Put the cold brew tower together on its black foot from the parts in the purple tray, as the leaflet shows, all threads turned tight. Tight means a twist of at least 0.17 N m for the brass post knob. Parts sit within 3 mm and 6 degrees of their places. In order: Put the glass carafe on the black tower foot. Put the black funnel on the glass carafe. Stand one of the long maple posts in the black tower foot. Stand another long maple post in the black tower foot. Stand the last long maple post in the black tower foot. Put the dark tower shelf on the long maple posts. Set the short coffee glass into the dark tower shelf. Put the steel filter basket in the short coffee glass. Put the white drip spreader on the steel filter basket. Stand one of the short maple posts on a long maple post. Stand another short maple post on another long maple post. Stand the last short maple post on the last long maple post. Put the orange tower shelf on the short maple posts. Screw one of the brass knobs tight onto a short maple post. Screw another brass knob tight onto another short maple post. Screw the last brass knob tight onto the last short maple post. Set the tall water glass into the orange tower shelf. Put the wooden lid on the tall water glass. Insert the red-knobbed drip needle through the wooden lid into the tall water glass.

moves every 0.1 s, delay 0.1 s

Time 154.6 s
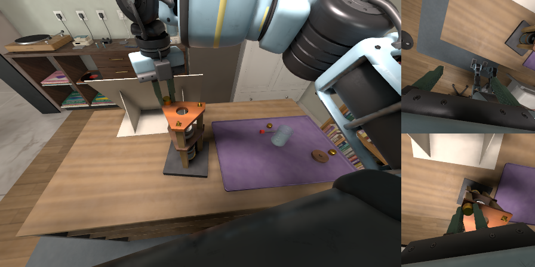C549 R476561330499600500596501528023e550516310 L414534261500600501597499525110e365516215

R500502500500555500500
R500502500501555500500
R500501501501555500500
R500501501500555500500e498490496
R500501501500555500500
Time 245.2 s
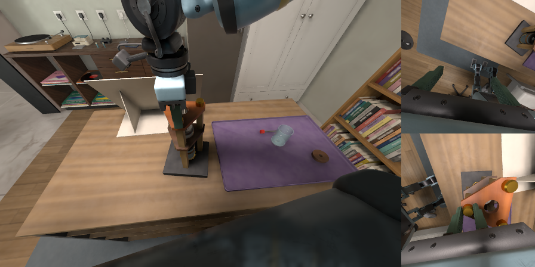C549 R486561308499600500486500599032e560488295 L414534261500600501597499525110e365517215

R500501499500455499500e507525520
R500500499500447500500e507528522
R500501499500447500500
R501501499500446500500
R500501499500446500500
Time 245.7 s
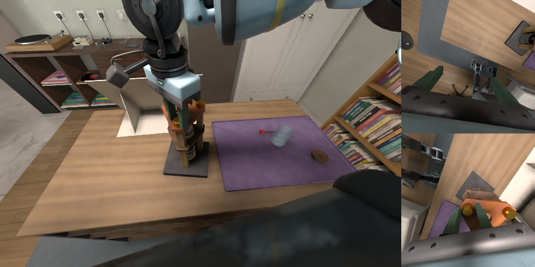C549 R486561308500600499411500545033e563500304 L414534261500600501597499525110e364517215

R500500500500446500500
R500500500500446500500
R500500500499446500500
R500500500499447499500e499511505
R500501500500446500500
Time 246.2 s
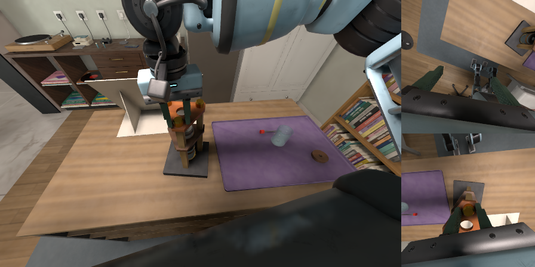C549 R486561308501600499410500457033e563508308 L414534261500600501597499525110e364517215

R500500500500446500500e500509504
R501500500500447500500e500505502
R500500500500448500500
R500500500499447500500
R500500500499446500500e499510504
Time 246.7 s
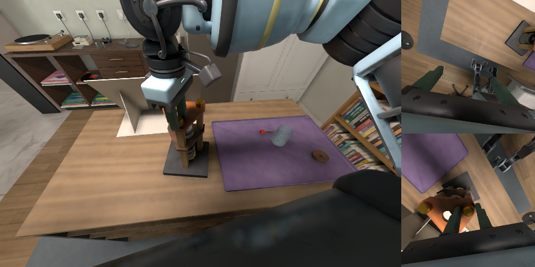C549 R487561308501600500487500401033e563513310 L414533261500600501597499525110e365516215

R500501500500446500500
R500500500500446500500
R499500500499446500500
R499500500499446500500e499509503
R500501500500446500500
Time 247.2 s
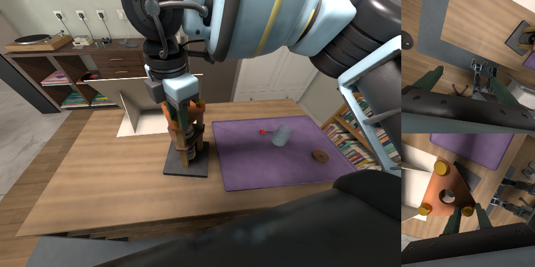C549 R486561308500600500578500437033e562518312 L414533261500600501597499525110e365516215

R500500500500446500500
R499501500500446500500
R499500500499446500500
R500500500499446500500e499508502
R500500500500446500500
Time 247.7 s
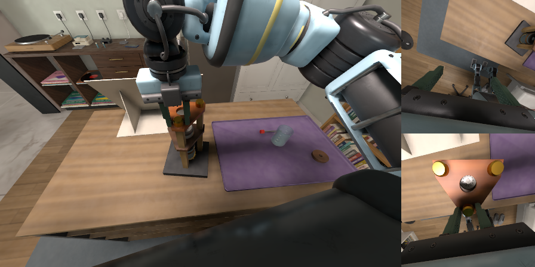C549 R486561308499600500594500533033e561524313 L414534261500600501597499525110e365516215

R500500500500446500500
R499500499500449500482
R499500500500469500500e501500500
R500500500500495500500e503490498
R501500500500522500500e504483496
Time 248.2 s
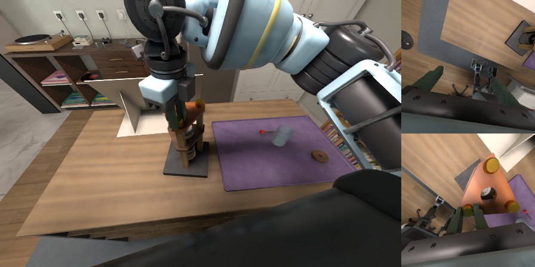C549 R486562309499600500544500590023e561526314 L414534261500600501597499525110e364517215

R501501500500543500500 Le501499499
R500501501500553500500
R500501501500554499500
R501501500500554499500
R501500500501554499500e502487496
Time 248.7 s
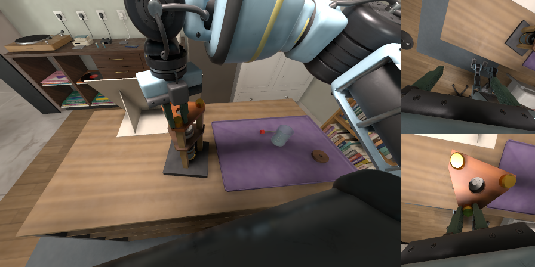C549 R486561308499600500596501528023e562519312 L414534261500600501597499525110e365516214

R501500500501554499500
R501501500501554500500
R501500500500555500500
R501500500500554500500e500487495
R500500500500552500500
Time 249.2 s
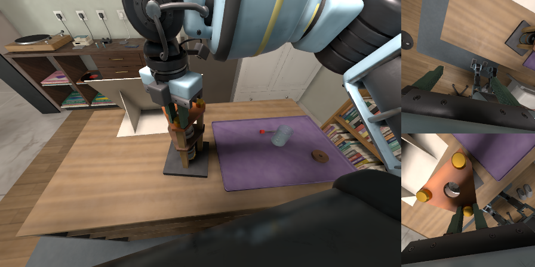C549 R486561308500600501574500433023e563512310 L414534261500600501597499525110e365516214

R500500500500552500500
R500500500500553500500
R500500500500553500500
R500500500501554499500
R501500500501554499500
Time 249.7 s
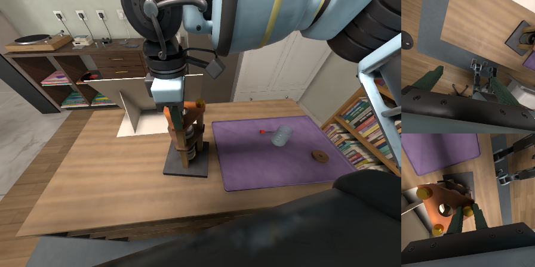C549 R486561308501600500484500401023e563507307 L414534261500600501597499525110e365516214

R500500500501555500500
R501500500501555500500
R500500501501554500500
R500500501500554500500e498484491
R500500500500554499500
